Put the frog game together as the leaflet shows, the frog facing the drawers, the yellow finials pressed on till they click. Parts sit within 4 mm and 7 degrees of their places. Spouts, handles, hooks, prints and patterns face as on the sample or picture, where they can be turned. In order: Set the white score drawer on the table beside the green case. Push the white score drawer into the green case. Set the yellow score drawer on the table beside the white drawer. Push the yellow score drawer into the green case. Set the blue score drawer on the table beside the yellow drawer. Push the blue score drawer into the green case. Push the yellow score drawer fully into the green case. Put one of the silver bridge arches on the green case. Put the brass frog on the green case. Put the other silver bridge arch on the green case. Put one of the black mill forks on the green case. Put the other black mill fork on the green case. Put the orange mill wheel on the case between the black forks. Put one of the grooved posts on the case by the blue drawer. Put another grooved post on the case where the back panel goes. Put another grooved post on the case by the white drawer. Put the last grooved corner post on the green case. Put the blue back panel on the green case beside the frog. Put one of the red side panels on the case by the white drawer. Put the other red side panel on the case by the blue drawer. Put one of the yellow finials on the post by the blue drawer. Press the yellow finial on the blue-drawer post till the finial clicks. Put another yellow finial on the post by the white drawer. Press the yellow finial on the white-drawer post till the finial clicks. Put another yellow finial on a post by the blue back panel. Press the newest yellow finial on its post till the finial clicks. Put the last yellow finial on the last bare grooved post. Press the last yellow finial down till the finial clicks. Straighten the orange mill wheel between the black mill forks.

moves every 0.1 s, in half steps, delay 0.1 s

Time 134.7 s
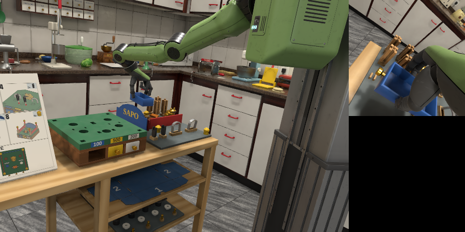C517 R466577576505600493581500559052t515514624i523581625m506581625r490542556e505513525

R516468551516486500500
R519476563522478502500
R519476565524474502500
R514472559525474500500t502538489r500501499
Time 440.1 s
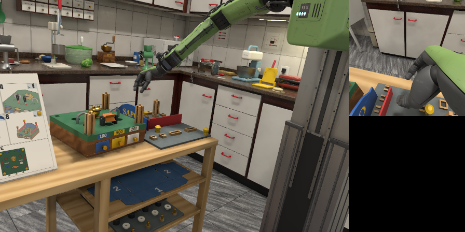C517 R464570577462584461435506576022t514521625i515573625m506543574r490540566e551478572

R498506513496508507500
R499502504
R498500499500500500500
hold
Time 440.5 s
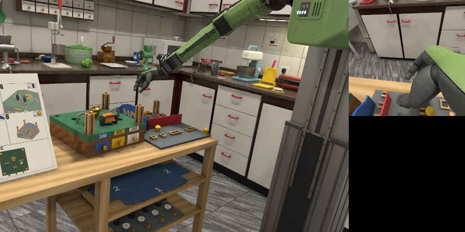C517 R464570580456580460440506580022t514521625i515573625m506543574r490540566e555483572

B500500501
B496500509
B488500523
B480499541
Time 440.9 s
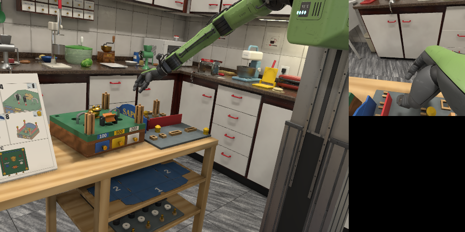C517 R463571579456580460439506579022t514521625i515573625m506543574r490540566e554483571

R503496500 B473499555
R501498498 B468498563
R500500497 B466498567
B466498569
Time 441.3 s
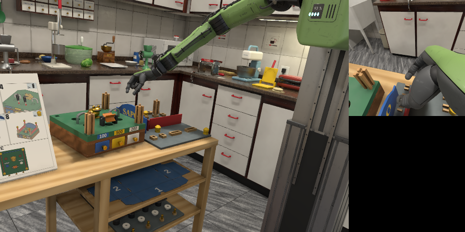C517 R457570560463580454428506569022t514521625i515573625m506543574r490540566e548483566

B468498564
B472498555
R498500501 B479499542
B487499527
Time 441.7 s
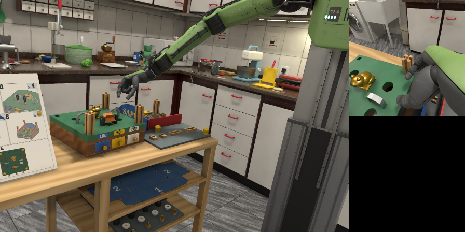C517 R454570534472580447416506553022t514521625i515573625m506543574r490540566e542483559

R498502501 B494500510
R498502501 B494500491
B486500472
R502498506 B477501455
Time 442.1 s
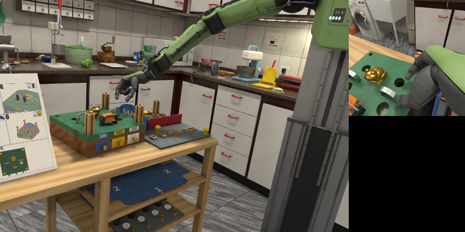C517 R454571530475580446414506550022t514521625i515573625m506543574r490540566e542483558

B470501442
R507498510 B467502436
B467502439
B472501448
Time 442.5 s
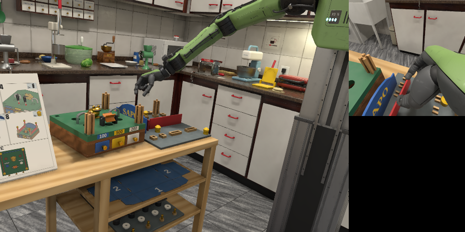C517 R472571569467580451423507563022t514521625i515573625m506543574r490540566e562483582

B480501464
R496500493 B490500480
hold
R494502492
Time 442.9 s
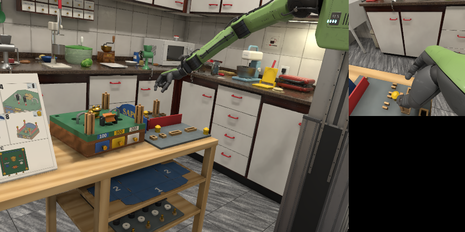C517 R489570596461580455431506572022t514521625i515573625m506543574r490540566e580483597

hold
hold
R505498504
hold
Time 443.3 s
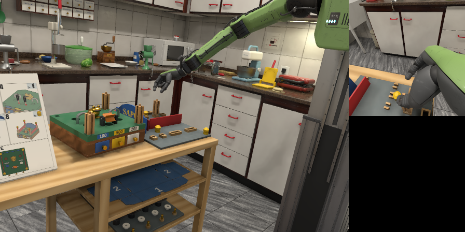C517 R488571594461580455430506572022t514521625i515573625m506543574r490540566e580483597

hold
R497500497
hold
hold
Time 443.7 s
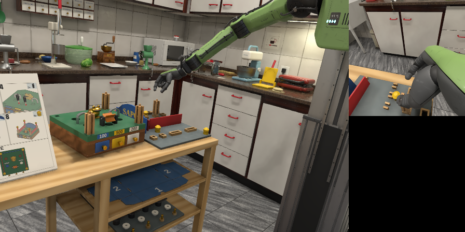C517 R488570594461580455430506572022t514521625i515573625m506543574r490540566e580483597

R501510498500500503500
R498524493499498507500
R498536493499498507500
R498540496499500507500
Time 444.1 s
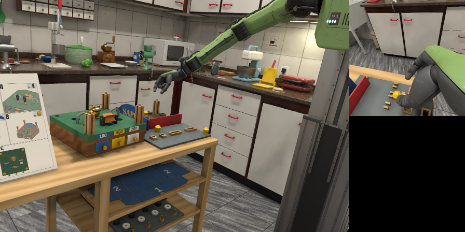C517 R488573594459579455430505571022t514521625i515573625m506543574r490540566e581488596

R500530497
hold
R498502499502500501500
R500500500
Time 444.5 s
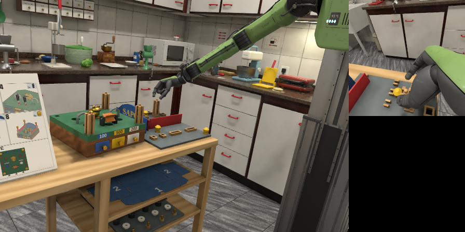C517 R488579593457578454430503571022t514521625i515573625m506543574r490540566e584497592

hold
R500510500
R502526501500502503500
R501532498500502503500
